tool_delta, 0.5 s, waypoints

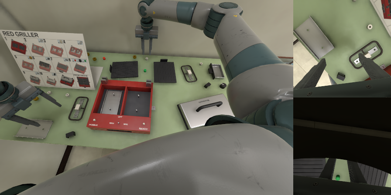R 2 525 641, 0 100 -1, 100 0 -9, 33. L -456 493 187, 1 100 0, 54 0 84, 102. Base. Camera 588, 0 87 49, 100 0 0

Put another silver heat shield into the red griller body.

R503499508500501500500 L576401530500501445500 B500500500
